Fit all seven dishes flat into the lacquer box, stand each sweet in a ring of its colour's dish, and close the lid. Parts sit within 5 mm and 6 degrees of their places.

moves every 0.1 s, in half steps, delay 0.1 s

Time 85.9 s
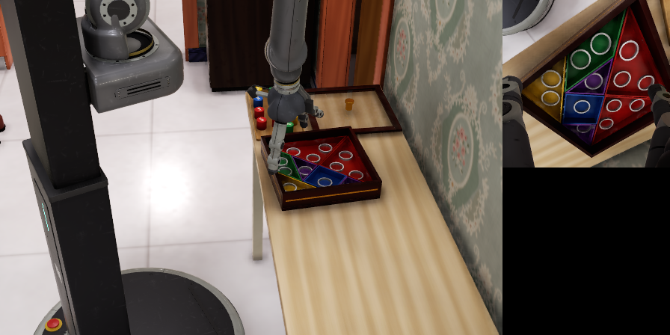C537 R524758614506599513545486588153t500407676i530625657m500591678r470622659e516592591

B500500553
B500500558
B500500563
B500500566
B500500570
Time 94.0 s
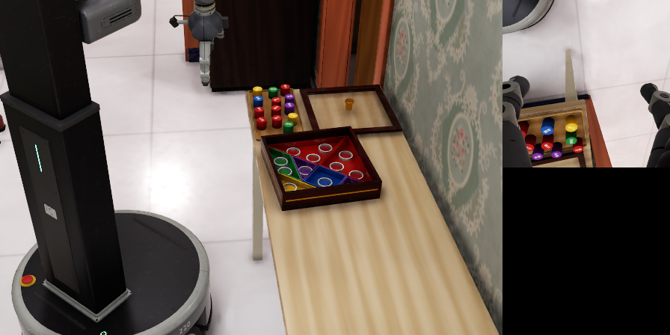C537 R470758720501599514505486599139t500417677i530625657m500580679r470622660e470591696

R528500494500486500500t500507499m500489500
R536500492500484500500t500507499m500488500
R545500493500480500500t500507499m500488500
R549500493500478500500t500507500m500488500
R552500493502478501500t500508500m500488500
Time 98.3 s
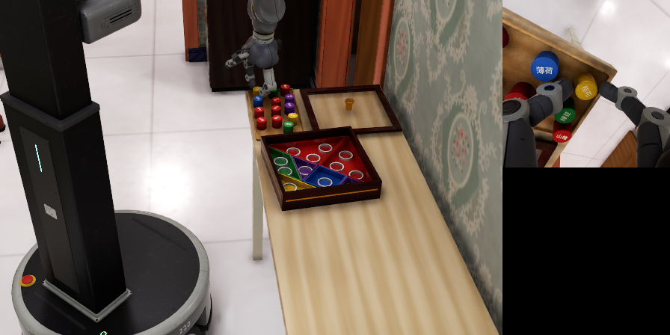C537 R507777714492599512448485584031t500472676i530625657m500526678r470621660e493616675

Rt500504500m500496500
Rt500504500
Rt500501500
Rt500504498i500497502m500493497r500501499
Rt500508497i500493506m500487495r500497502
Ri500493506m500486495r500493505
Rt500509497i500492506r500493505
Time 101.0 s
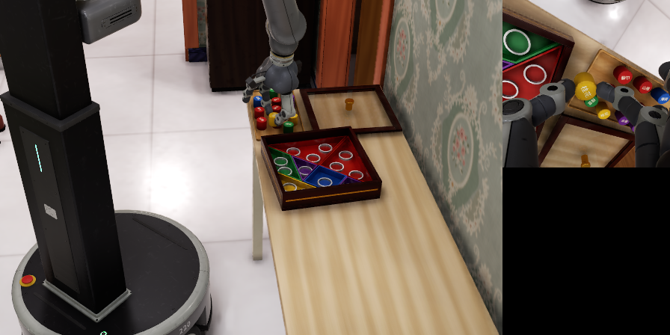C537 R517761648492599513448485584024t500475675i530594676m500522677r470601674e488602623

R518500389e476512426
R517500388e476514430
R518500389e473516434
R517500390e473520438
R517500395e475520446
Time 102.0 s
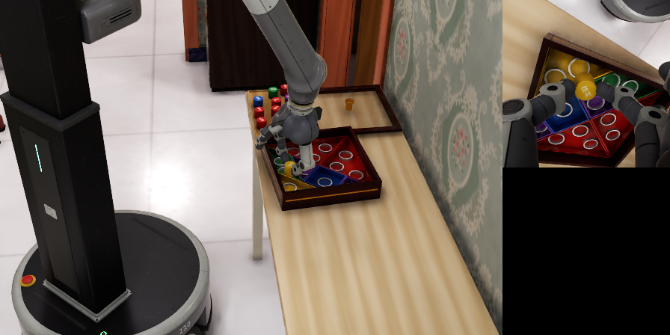C537 R525763597492599513448485584024t500475675i530594676m500522677r470599675e476612591

hold
hold
hold
hold
R498512499
R498524499
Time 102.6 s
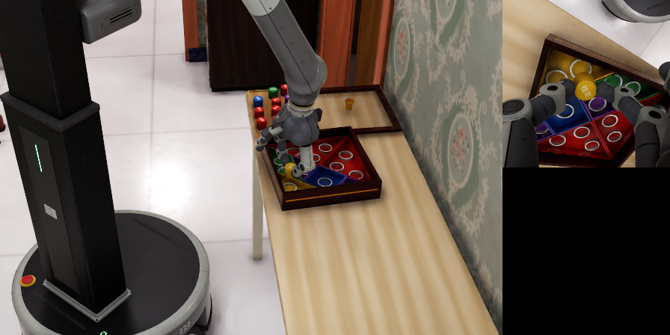C537 R525763597492599512448485584024t500475675i530594676m500522677r470599675e477612591

R500530500
R500530500
R500530500
R500526500
R500520500
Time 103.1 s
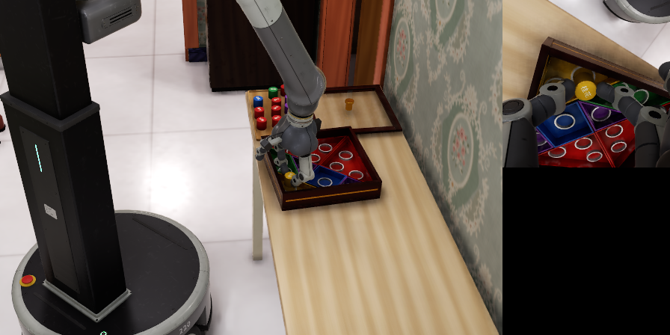C537 R525771597492599512448485584024t500475675i530594676m500522677r470599675e479619590

R500512500
R499506502
hold
hold
Rt500507498m500491498r500499500
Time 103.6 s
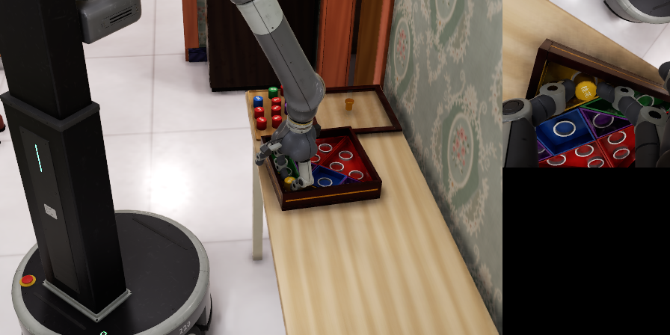C537 R525775597492599512448485584024t500475675i530594676m500522677r470599675e480622590

R500498500t500502499m500497499
Rt500499500m500501500r500501500
Rt500498500m500502500r500501500
Rt500497500m500503500
Rt500497500
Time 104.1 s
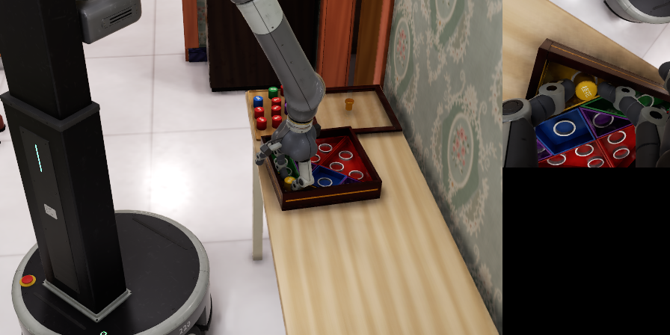C537 R525774597492599512448485584027t500474675i530594676m500524678r470600675e479621590

Ri500502499r500501499
R500498500t500498500i500514493m500502500r500512492
R500488500t500498500i500516492r500514491
R499478502i500514492r500514491
R497462512i500513491r500512492
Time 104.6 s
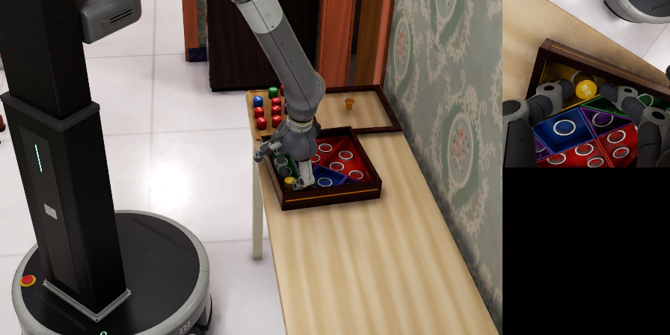C537 R525773597492599512448485584033t500471675i530604671m500527678r470608670e479620590

R495450527i500513491m500501500r500510492
R488462556500498500500r500508493
R483484584i500508494r500504496
R480496603502496501500i500504496
R478498607i500503497r500505496
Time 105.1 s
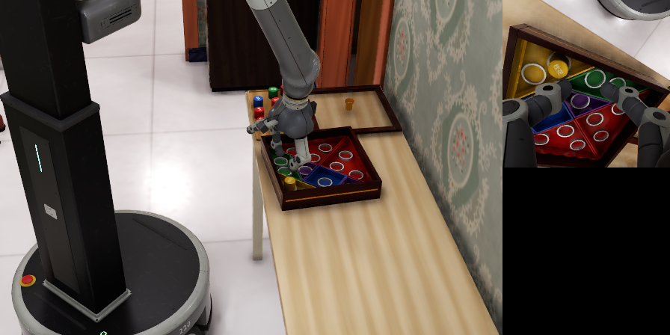C537 R523764609492599512447486584035t500470675i530621660m500528678r470618662e480610596

R475500607500496500500
R477500608500496500500r500505496
R477500611500496500500r500504496
R477500611500496500500
R478500609502496501500
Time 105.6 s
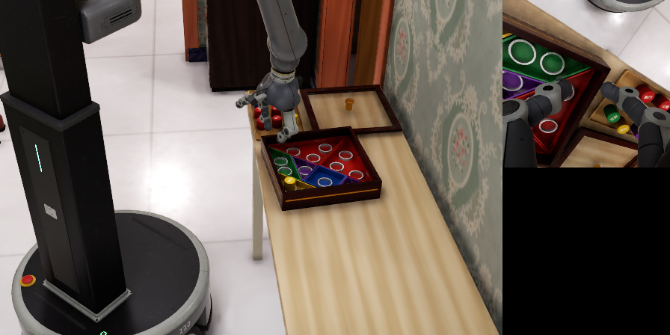C537 R516764639492599512444486582035t500470675i530624657m500528678r470623659e487605615

R477500608502496501500
R479504598500496500500
R483508584500496500500
R486516555
R493520526
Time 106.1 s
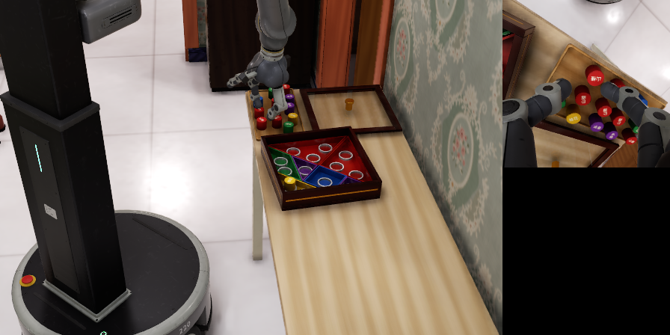C537 R511765667491599512441486580035t500470675i530624657m500528678r470625657e492604637

R499514509
hold
hold
hold
R497512501
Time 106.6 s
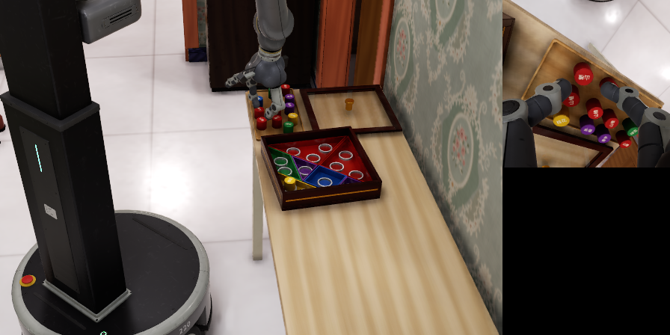C537 R510768671491599512441485580035t500470675i530624657m500528678r470625657e493606640

R497526501
R499534502
R500532500
R499526497
R501516498
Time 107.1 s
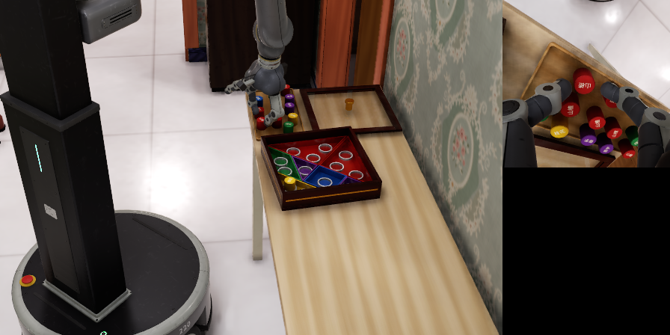C537 R509775671491599512441485580035t500470675i530624657m500528678r470625657e496612641

R498508499
hold
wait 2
Rt500503500m500497500
Rt500504500m500496500
hold
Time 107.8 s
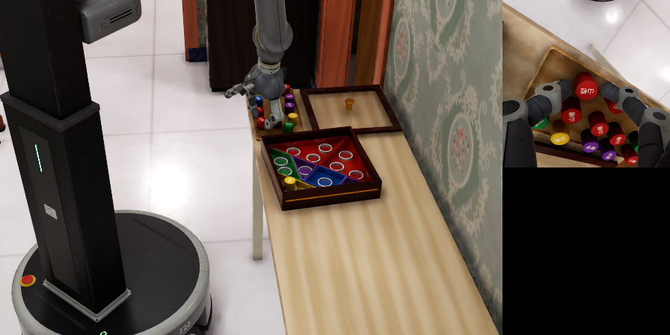C537 R509777671491599512441485580035t500470675i530624657m500528678r470625657e496614641

Rt500504500m500496500
Rt500504500m500496500
Rm500496500
Rt500501500m500497499r500499501
R501500503t500504498i500496504m500492497r500495504
Rt500508497i500493506m500487495r500493506
R500500500i500493506m500487495r500492506
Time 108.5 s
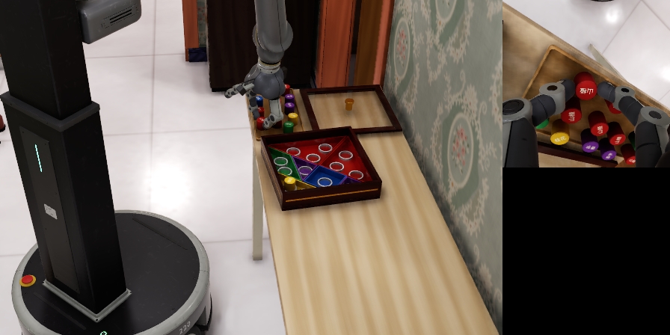C537 R509777671491599512441485580026t500474676i530624657m500523678r470624658e496614642

Rt500509497i500492506m500487496r500492506
Ri500492506r500492506
Ri500492506r500492505
Ri500492505r500492505
Ri500492505r500492505
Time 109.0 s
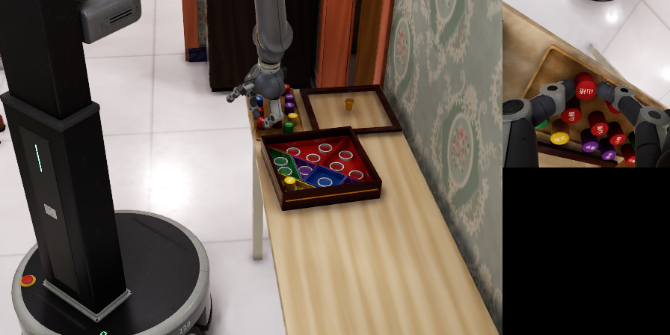C537 R509777671491599512441485580024t500475675i530612667m500522677r470612667e496614642

R500498500i500492505r500492505
R500490500i500492505r500492504
R502478497500498500500i500493504r500491504
R512454481500488500500i500496502r500493504
R522436462500478500500
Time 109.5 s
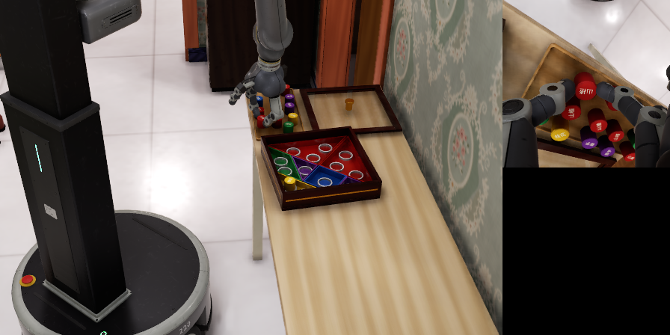C537 R510775671491599512441485579024t500475675i530601674m500522677r470599674e495612641

R538436436500466500500e474460432
R550452418500454500500i500498500r500498501e478482422
R558474409502448501500e485508422
R558492409501446503500i500497501e492524434
R551500419500452500500e495528447
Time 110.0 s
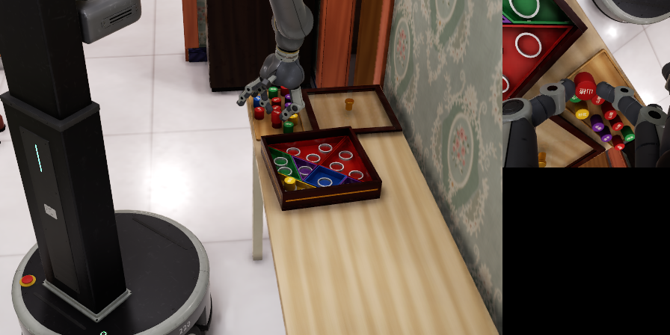C537 R521761652488599508417485553024t500475675i530597675m500522677r470595677e490605623

R544504431498460499500e497526460
R528512452498472499500e502526478
R513518475500486500500
R505514492
hold
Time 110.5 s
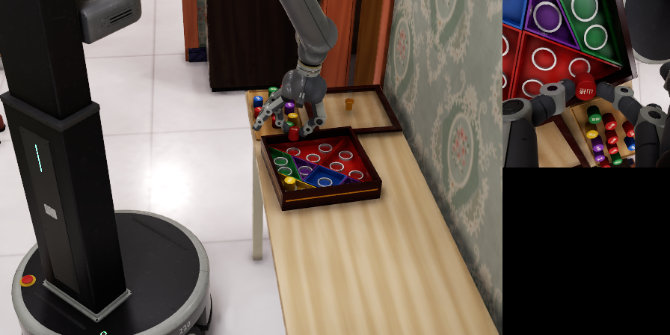C537 R530763636485599504404484523024t500475675i530595676m500522677r470594677e489612613

R499498502498500499500
R499498502
R500502500
R500512500
R500522500
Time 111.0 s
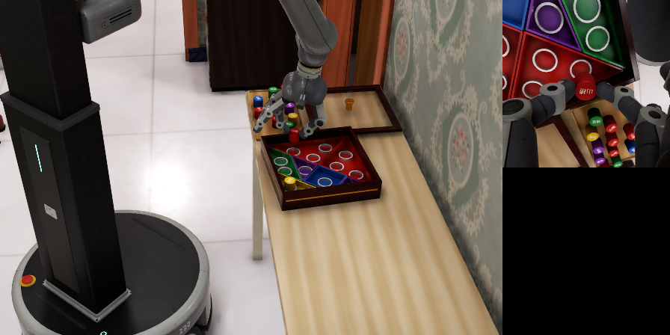C537 R530764636485599504404485523024t500475675i530595676m500522677r470594677e490613613

R499528502
R497532501
R498530499
R500526500
R499520502
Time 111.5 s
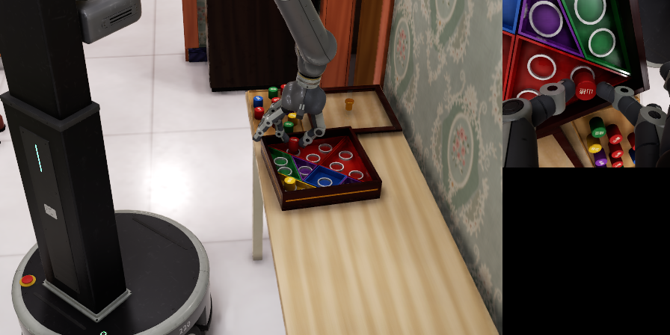C537 R530771636485599504404485523024t500475675i530595676m500522677r470594677e492619614

R499512502
R500506500
hold
hold
R500498500t500504499m500494498
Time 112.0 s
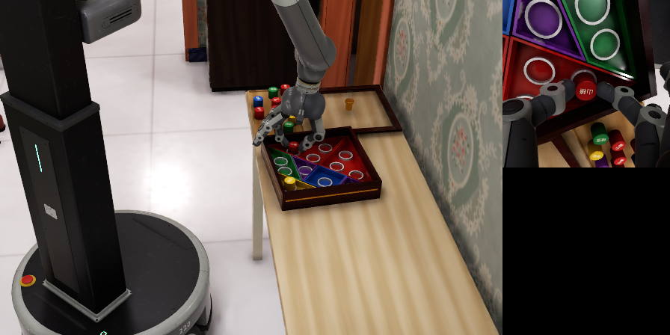C537 R530775636485599504404485523024t500475675i530595676m500522677r470594677e493622614

Rt500500501m500499500
Rt500498500m500501500
Rt500497500m500503500
Rm500503500
Rt500498500
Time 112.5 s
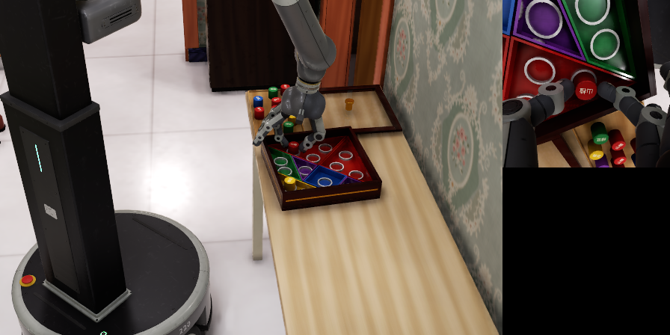C537 R530774636485599504404485523029t500473676i530595676m500525678r470594677e493621614

Ri500505497m500502500r500506497
R500498500t500498500i500516491m500502500r500517491
R500488500i500517491r500523486
R499474502t500498500i500516490m500502500r500521486
R495458516500506500500i500514490r500514489
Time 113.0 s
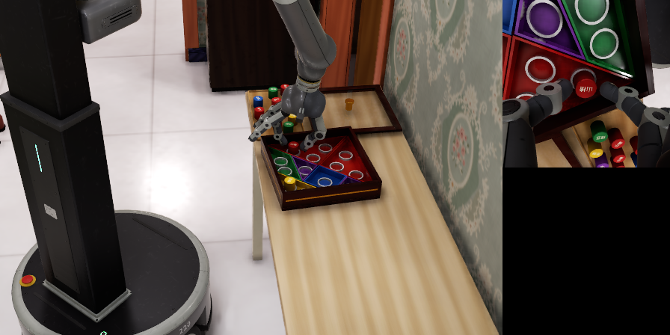C537 R530772636485599504404485523034t500470676i530610668m500527678r470612667e492621614

R488450535500514500500i500512491r500509493
R477466563500524500500i500509493r500505496
R468486588500536500500
R464498602500542500500r500501499
R461500606500544500500
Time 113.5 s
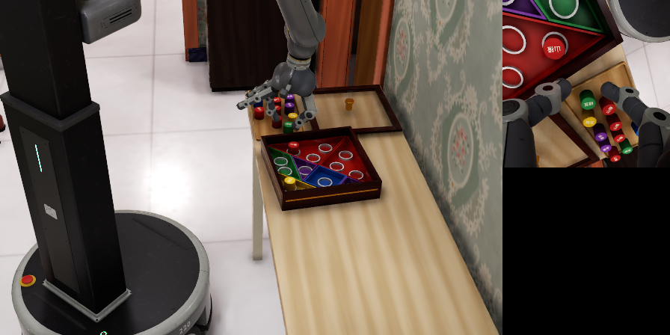C537 R525764652487599507412486545036t500469676i530624657m500529678r470624658e491610621

R459500609500544500500
R459498609500544500500
R459500609502544501500
R459500609502544501500
R463502600500542500500
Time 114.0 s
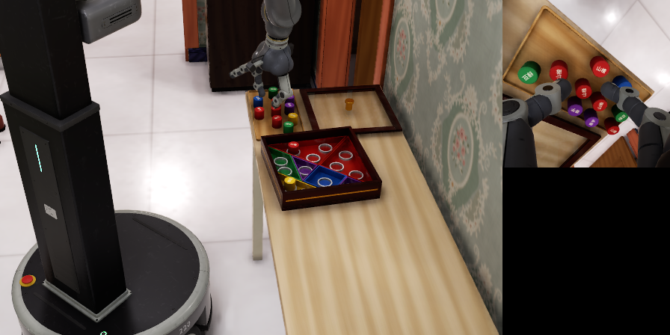C537 R513764683491599512439485578036t500469676i530624657m500529678r470625657e493605645

R468506588500534500500
R478516557500522500500
R487522527502512501500
R496514510
R501504503
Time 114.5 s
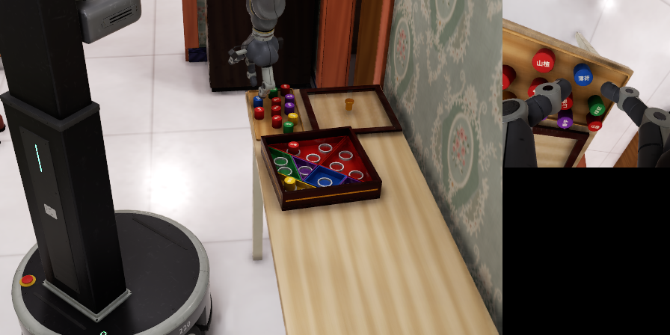C537 R507768700494599513459485590036t500469676i530624657m500529678r470625657e492606664

hold
hold
R501512498
R500526500
R500534500
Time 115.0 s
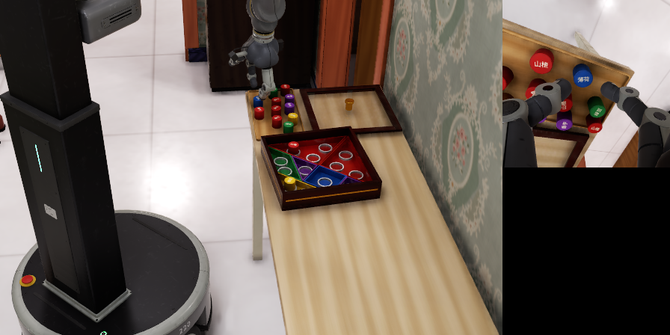C537 R507770700494599514459485590036t500469676i530624657m500529678r470625657e492607664

R500532500
R501526498
R498516499
R500508500
hold
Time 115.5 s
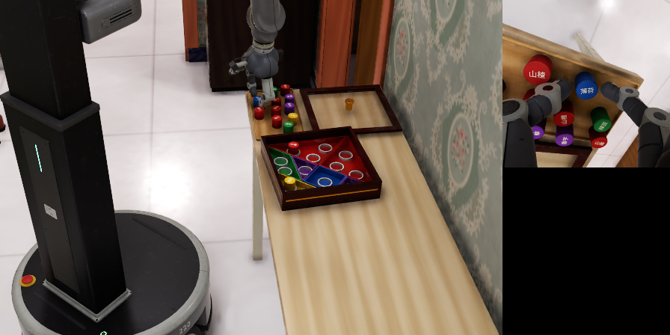C537 R507777700493599514459485590036t500469676i530624657m500529678r470625657e495614665

R500500500
hold
Rt500504500m500497500
Rt500505500m500496500
hold
Rt500504500m500496500
Rt500504500m500496500
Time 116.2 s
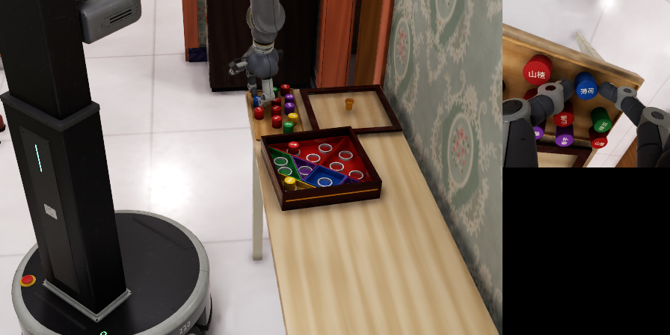C537 R507777700494599514459485590029t500473676i530624657m500526678r470625657e495615665

Rt500504500m500496500
Rt500502499m500496499r500499501
R499500502t500506498i500496503m500491497r500494505
Rt500509497i500492507m500486495r500493506
Rr500493506
Rt500510497i500492506m500486496r500492506
Ri500492506r500492506
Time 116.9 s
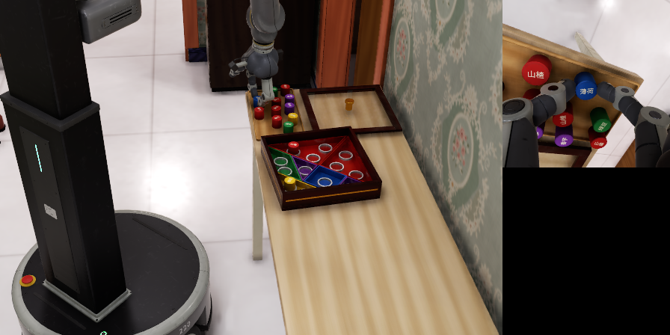C537 R507777700494599514459485590024t500476676i530619662m500523677r470619662e495615666

Ri500492506r500492506
R500498500i500492505m500486495r500492505
R501490498r500492505
R502478494
R509452478500502500500i500495502r500493504
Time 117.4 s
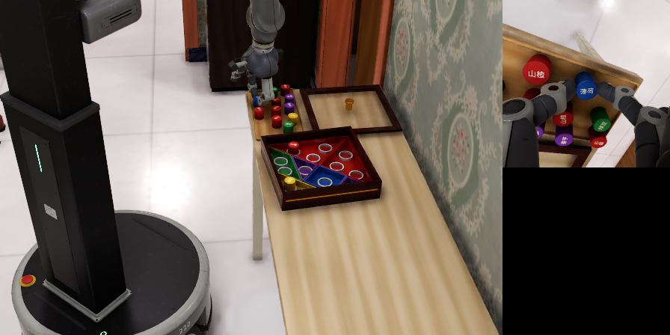C537 R507776700494599514459485590024t500476676i530606671m500523678r470607671e495614665

R518432457i500494503
R530436429500504500500i500494503
R539452409i500493503r500497501
R542476399500504500500
R543492395500504500500i500496502r500497501
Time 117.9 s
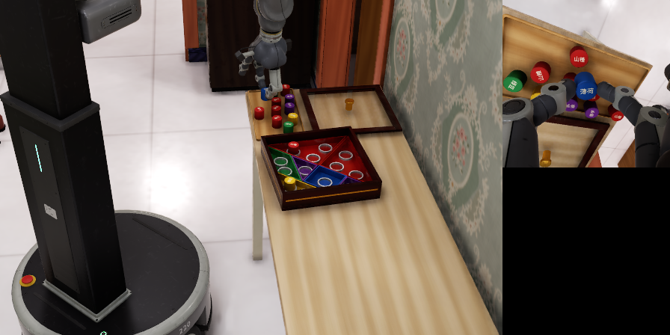C537 R514762685495599514461485591024t500476676i530599674m500523678r470600675e491601650

R543500395499504502500r500496501
R545500396500506500500
R545500396500506500500e492514426
R543500395500504500500e491516433
R543500395500504500500
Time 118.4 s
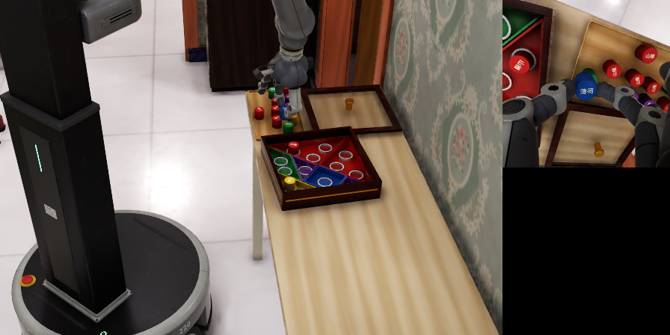C537 R526761656495599514465485592024t500476676i530595676m500523678r470594676e490604626

R546500394498506499500
R545500396
R543500399500504500500
R544500397500506500500
R542500396
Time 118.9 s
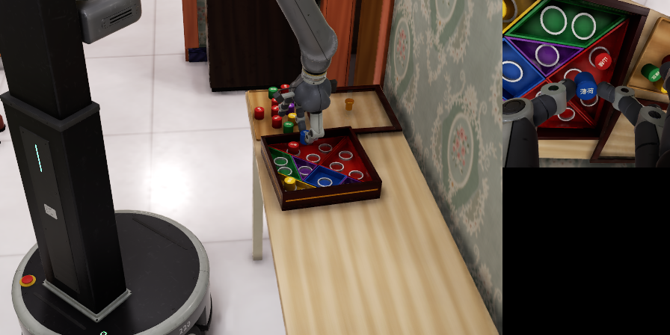C537 R538761627495599514469485594024t500476676i530595676m500523678r470594676e487610608

R538502406498504499500
R534504420498504499500
R523512448
R513518475
R504512493
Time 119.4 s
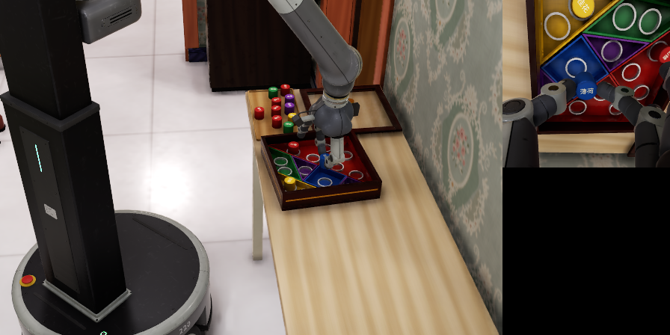C537 R548762603496599514472485595024t500476676i530595676m500523678r470594676e485620598

hold
R498498499
hold
R500502500
R501512503
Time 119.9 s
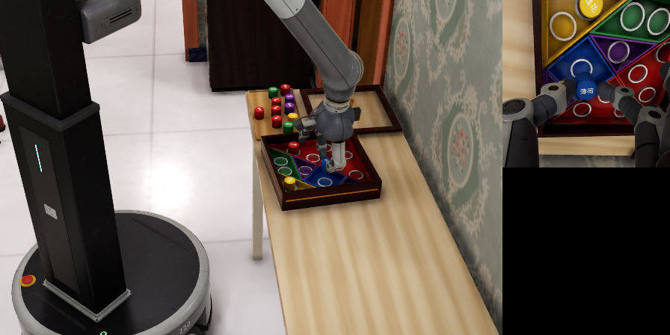C537 R548764602496599514472486595024t500476676i530595676m500523678r470594676e485622598

R499522502
R500528500
R500532500
R500530500
R498526499
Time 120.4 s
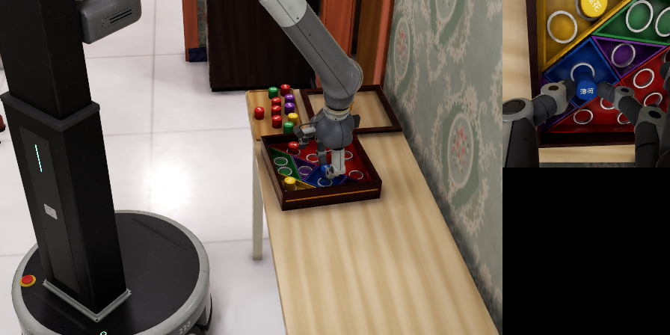C537 R548770602496599514472486595024t500476676i530595676m500523678r470594676e486627598

R500520500
R500512500
R500506500
hold
hold
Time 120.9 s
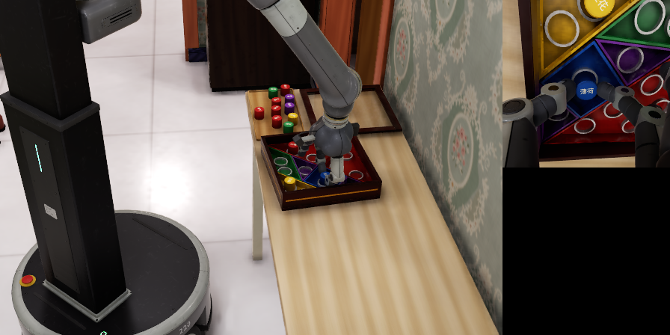C537 R548775602496599514472486595024t500476676i530595676m500523678r470594676e487631598

Rt500505499m500493498
R500498500t500501500m500499500
Rt500498500m500501500
Rt500497500m500503500
Rt500496500m500503500
Rt500496500i500502499m500503500r500502499
Ri500510495r500510495
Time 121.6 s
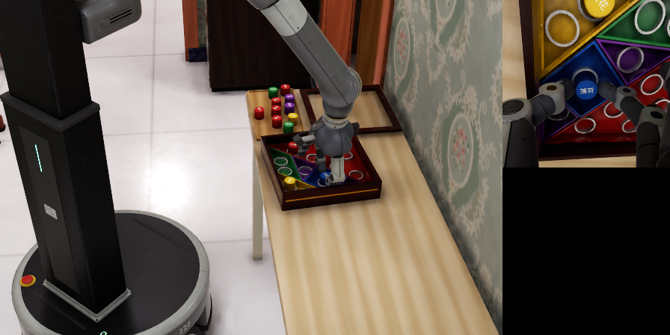C537 R548774602496599514472486595030t500473676i530595676m500526678r470594676e487631598

R499498502t500498500i500517491r500520489
R499490502t500498500i500517490r500519489
R497478505i500515490r500515490
R488460523500502500500i500512491r500510493
R477450547i500510492m500501500r500508494
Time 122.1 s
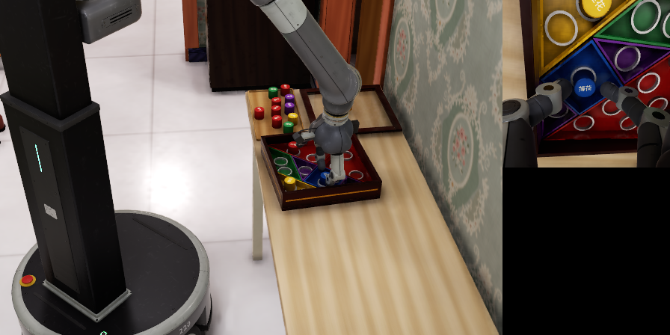C537 R548772603496599514472486595035t500470676i530613666m500528678r470614665e487628598

R467462571500502500500i500507494r500507495
R455484590502502501500
R452496598502502501500
R452498598500504500500i500501499
R450498598i500501499
